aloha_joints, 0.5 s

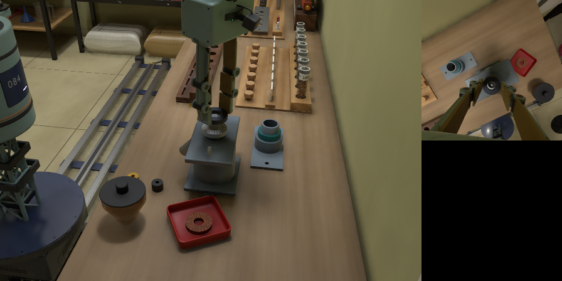R joints 21 44 88 0 48 -168, 831 -315 190, 0 0 -100, -56 -83 0, 54. Torso joints 164. Camera 940 -1075 637, -13 81 -57, 99 16 1
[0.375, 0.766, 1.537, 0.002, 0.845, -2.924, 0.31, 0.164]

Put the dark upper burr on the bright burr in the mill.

[0.375, 0.791, 1.548, 0.002, 0.808, -2.924, 0.25, 0.164]
